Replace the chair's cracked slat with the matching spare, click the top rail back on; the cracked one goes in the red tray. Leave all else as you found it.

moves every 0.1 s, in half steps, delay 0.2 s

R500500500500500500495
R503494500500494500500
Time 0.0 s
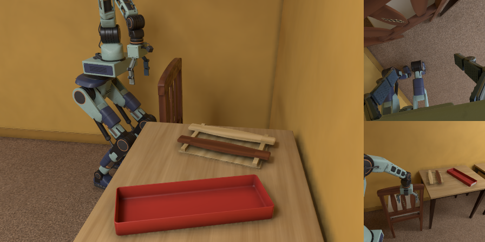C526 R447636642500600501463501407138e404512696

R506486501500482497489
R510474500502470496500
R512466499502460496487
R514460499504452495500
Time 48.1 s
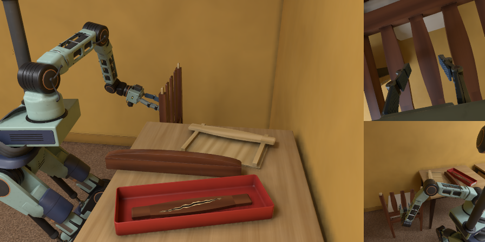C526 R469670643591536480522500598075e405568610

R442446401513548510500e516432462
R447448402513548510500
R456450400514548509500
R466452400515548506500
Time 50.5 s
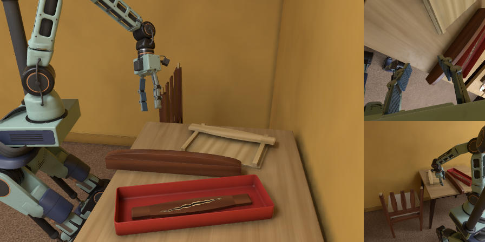C526 R473623529505590456563462432072e401509536

R536474422524540489500
R536474422524540489500
R536472419521540489500
R534480419521538489500
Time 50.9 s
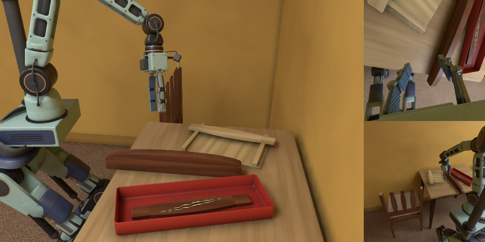C526 R481617512502596472535473410072e402509530

R528492415523538485500
R520514414521534479500
R510534411522532473500
R507558424518526474500
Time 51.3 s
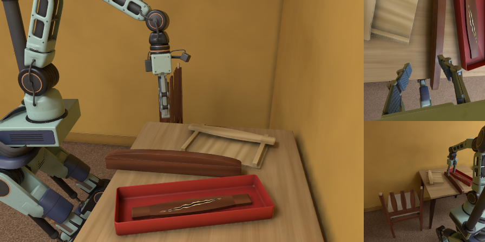C526 R487614493507599488505487401072e405510523

R511576441511520479500
R513572467506510488500
R510558487
R508536501499500498500
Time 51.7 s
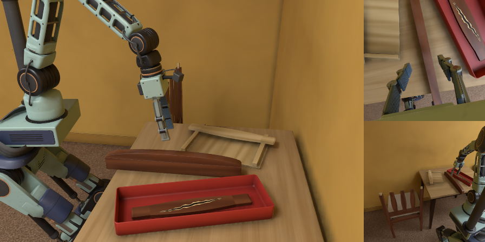C526 R489628478522597497486500401072e409513515

hold
hold
hold
hold
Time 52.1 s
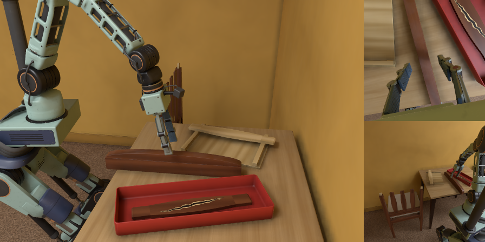C526 R491634477523597497485500401072e412514514

R500526500500500500495
R501552502501500502486
R501566502
R500562500498500501488
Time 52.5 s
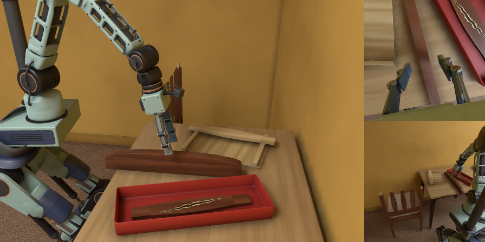C526 R491638477523597497485500401067e415516513

R500554500
R500544500500500500500
R500526500
R500508500
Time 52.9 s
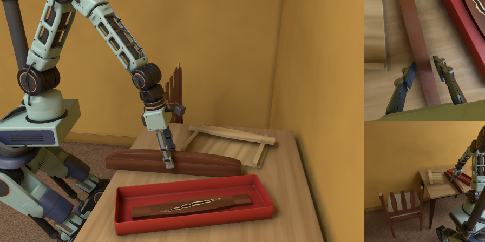C526 R491651478522597496485500401050e421520510

hold
R498500501500500500460
R500500500500500500460
R500500500500500500460
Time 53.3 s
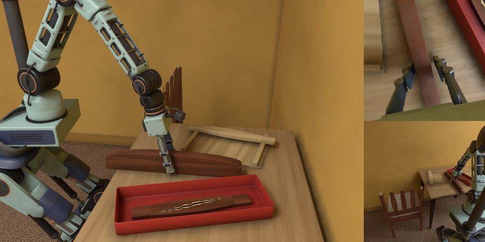C526 R491653478522597496485500401050e421521510

R500500500500500500460
hold
hold
hold
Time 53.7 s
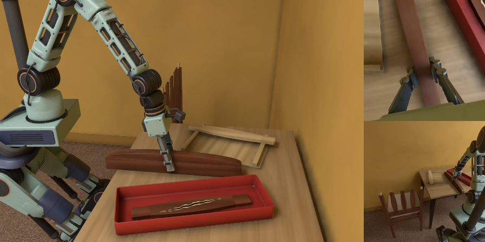C526 R491653477522597496485500401030e421521510

hold
R500472500
R500442500
R502404499
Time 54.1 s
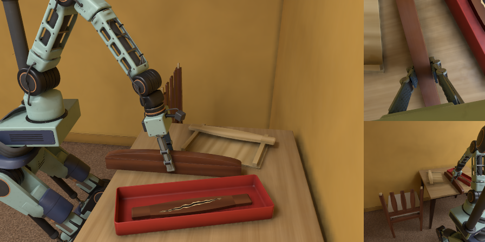C526 R491653478522598497485500401029e421520510

R498382501
R499368506499498498500
R499374521499494498500
R498400560500484500500
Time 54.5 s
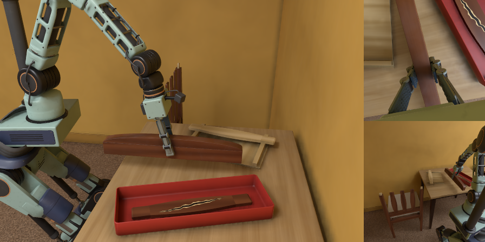C526 R491631478522598497485500401029e409513516

R497432598500474500500
R497464624500466500500
R494486630502466499500
R495496632502464499500
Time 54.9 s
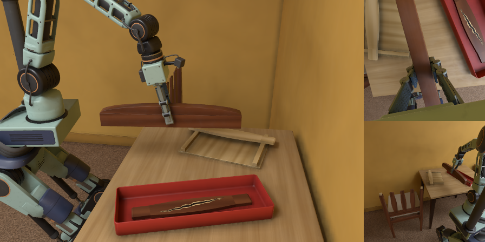C526 R491612494522598499500499400029e398508523

R494494630500464500500
R494494633500464500500
R495494635503464500500
R494494630503466500500
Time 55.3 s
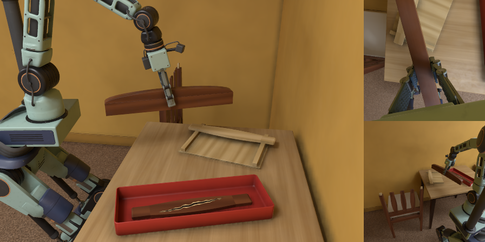C526 R490611523522598505527499404029e394507528

R495494632502464499500
R496494629500464500500
R494494630500464500500
R494494630502466499500
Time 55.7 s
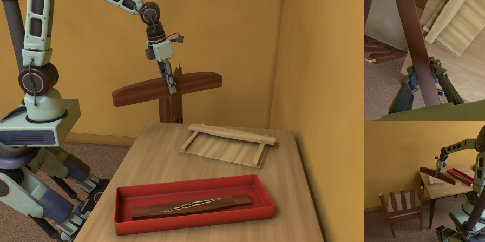C526 R489611552519598511553499415029e397508532

R493494632502466499500
R494494630502464499500
R495494632503464500500
R493492629503466500500
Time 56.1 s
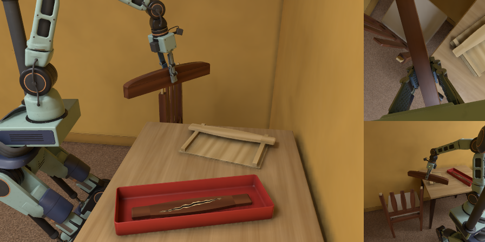C526 R489610581515598515573499432029e404510537

R493492632503466498500
R494492630503464498500
R495494628502466499500
R496494626503468500500
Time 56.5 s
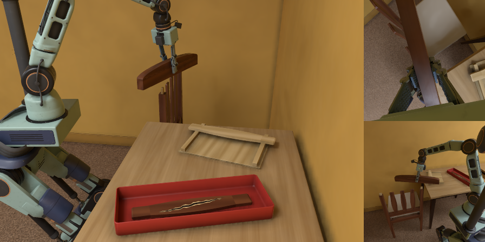C526 R488609610510598519589500455029e416517547

R494496618504468499500
R497506588503476498500
R499518558503486498500
R499530528502494499500
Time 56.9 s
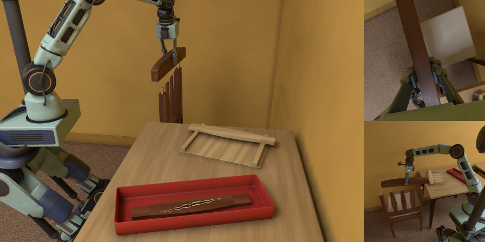C526 R487610637504598521598500479029e426527559

R501534504502498499500
R500520497
R500504497
R500496500
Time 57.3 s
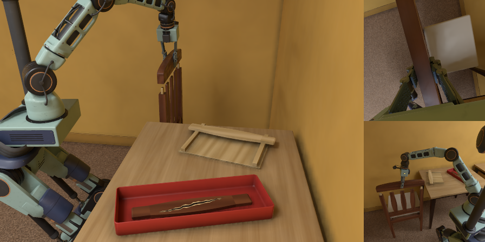C526 R487617642504597522599500483029e428530561

hold
hold
R498498501
R497500502
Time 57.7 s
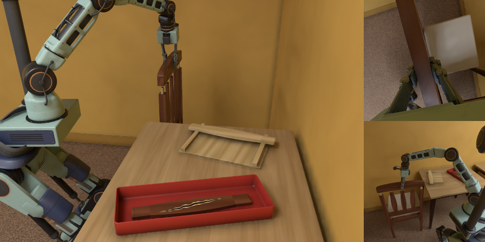C526 R488617642504597522599500483029e428530562

R498502504
R498502504
R498504501
R500504500
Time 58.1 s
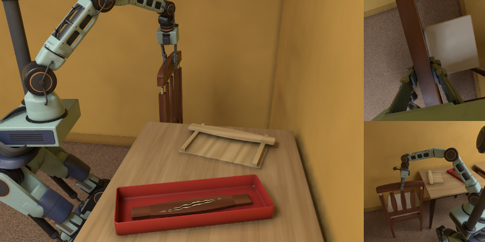C526 R487618643504597522599500483029e428530562

R500506500
R500508500
R499508498
R499508498
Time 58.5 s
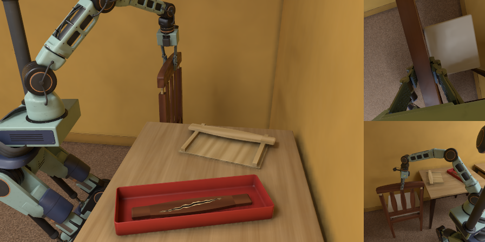C526 R487620643504597522599500483029e428531563

R499508498
R500508500
R500506500
R500508500
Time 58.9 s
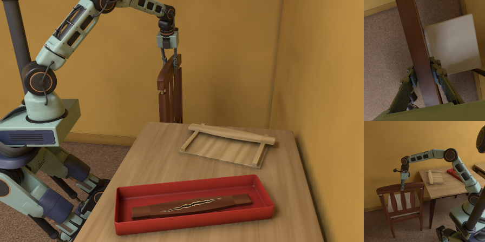C526 R487623643504597522599500483029e429531563

R497510500
R497508500
R497508500
R497510500
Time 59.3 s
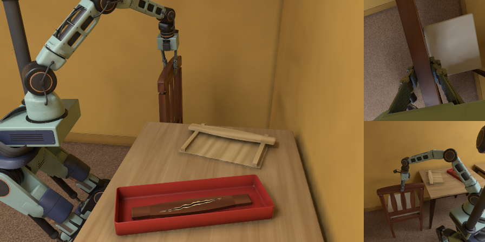C526 R487625643504597522599499483029e429532563

R497510500
R497508500
R497508500
R497510500
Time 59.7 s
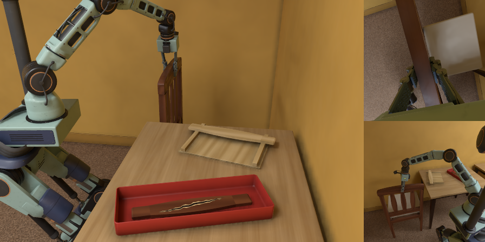C526 R487628643504597522599499483029e430532563

R497514500
R497518500
R497524500
R497528500
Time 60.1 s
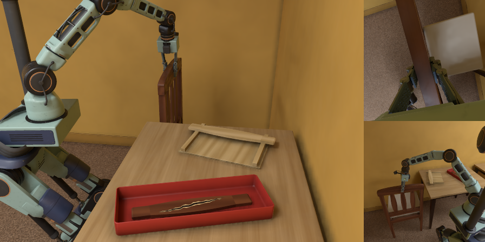C526 R487628643504597522599500483029e430533563

R497532500
R497536500
R497540500
R497546500
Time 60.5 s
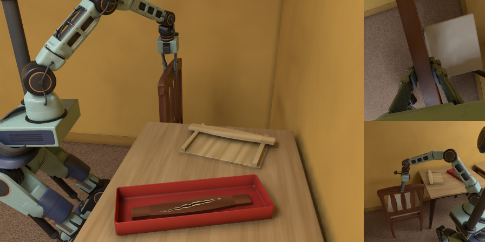C526 R487628643505597523599499483030e430533563

R497548500
R497546500
R497538500
R497530500
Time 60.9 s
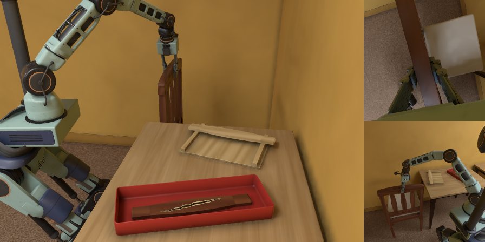C526 R487630643505597524598499483030e431533563

hold
R496528498
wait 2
R496526498
R496522498
R496516498
R496512498
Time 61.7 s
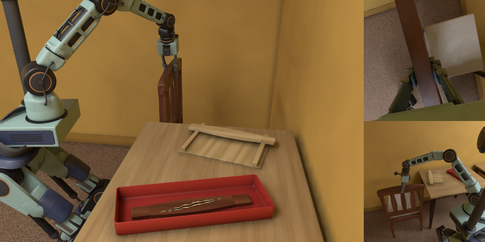C526 R487630643505597524598499483029e430533563

R496508498
R496502498
R496498498
R496492498
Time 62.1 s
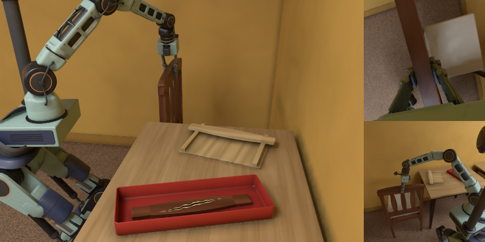C526 R487630643505597523598499483029e430533563

R496488498
R496486498
hold
hold
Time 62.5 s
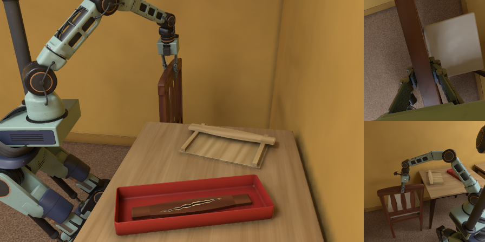C526 R487630643504597522599499483029e430533563

R499494498500500500500
hold
hold
hold
R499496498
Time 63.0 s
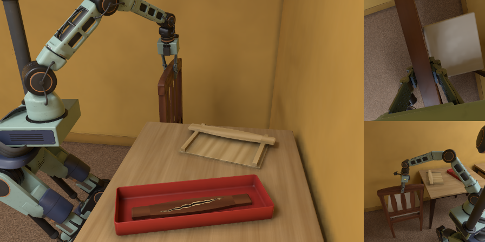C526 R487630643504597522599499483029e430533564

hold
hold
hold
R499498498500500500540
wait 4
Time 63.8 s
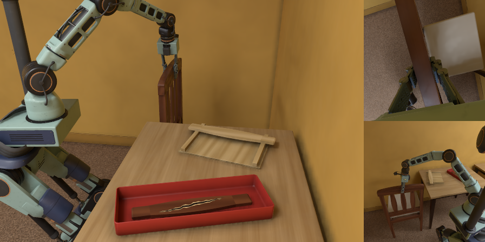C526 R487630643504597522599499483043e430533564

hold
R500496500
R500472500
R497442500
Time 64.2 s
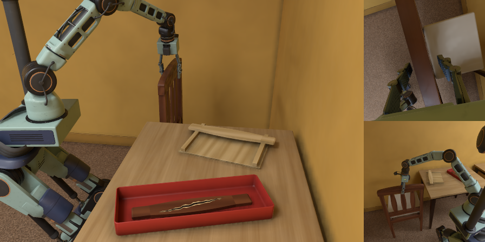C526 R487630643504597522599499483069e430533563

R492416496
R483408491498500501514
R460414478
R438432465500500500522
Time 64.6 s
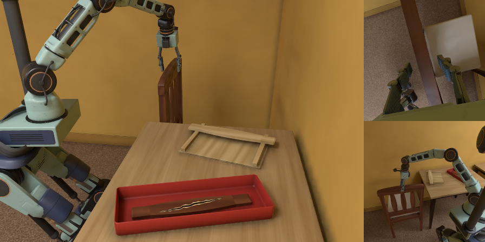C526 R486616643505597522598499483070e426528561

R427444460
R426452459498498501507
R437466467
R460478478
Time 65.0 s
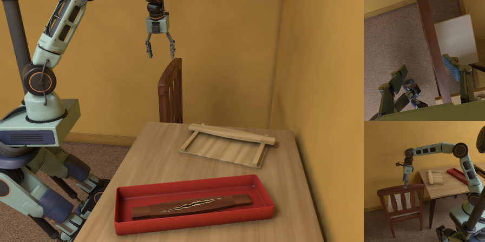C526 R473601635505597523598499483096e412516552

R479490489
hold
hold
hold
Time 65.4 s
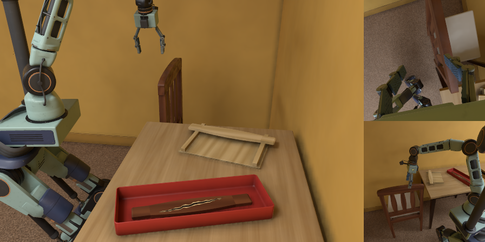C526 R465596631504597522599499483100e407513549

hold
hold
hold
hold
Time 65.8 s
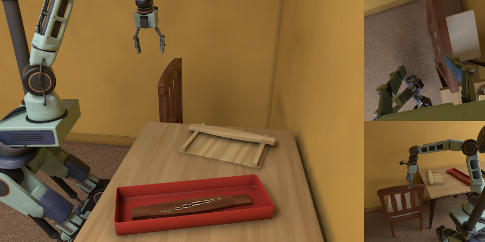C526 R465597632504597522599500484100e407513549

hold
hold
hold
hold
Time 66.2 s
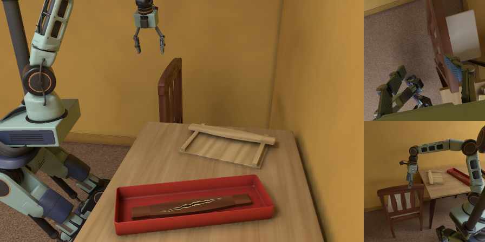C526 R465597632504598522599500484100e407513549

hold
hold
hold
hold
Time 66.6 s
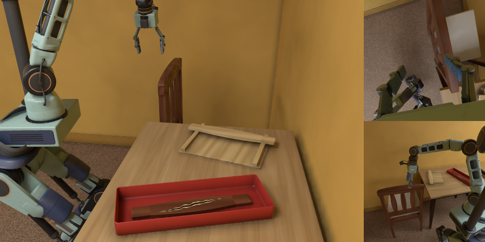C526 R465597632504598522599500484100e407513549

done
